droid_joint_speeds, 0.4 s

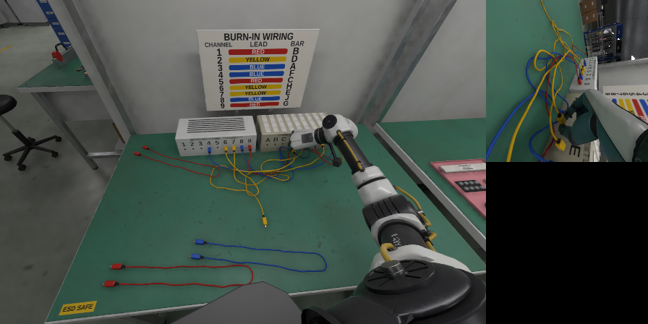R joints 24 49 76 81 -66 -99, 553 -500 873, 57 -19 -80, 32 95 0, 1, tips 16 35 124, 17 58 126, 7 45 62, -10 43 56, -22 42 51. Torso joints 334. Base. Head -25 44. Camera 88 -40 1435, 62 -30 -73, -42 -91 2

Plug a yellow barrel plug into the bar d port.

[0.00, 0.00, 0.00, 0.00, 0.01, 0.00, 1.00, -0.001, -0.004, 0.001, -0.001, 0.004, 0.001, 0.000, 0.000, 0.000, 0.000, 0.000, 0.000, 0.000, 0.000, 0.000, 0.000, 0.000, 0.000, 0.000, 0.00, 0.00]
